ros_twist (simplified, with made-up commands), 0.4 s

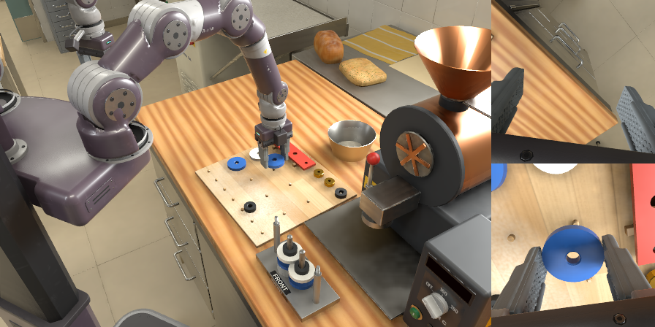R 464 -337 66, 0 0 -100, 82 -58 0, 57. L 336 101 315, 0 0 -100, 0 100 0, 94. Base. Camera -425 -744 847, 68 38 -63, 44 -89 -7

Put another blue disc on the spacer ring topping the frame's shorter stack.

right_twist: {linear: {x: -0.177, y: -0.113, z: 0.084}, angular: {x: 0.00, y: 0.00, z: 0.00}}
right_gripper: {position: 0.047}
left_twist: {linear: {x: -0.001, y: -0.001, z: 0.000}, angular: {x: 0.00, y: 0.00, z: 0.00}}
left_gripper: {position: 0.094}
cmd_vel: {linear: {x: 0.000, y: 0.000}, angular: {z: 0.000}}
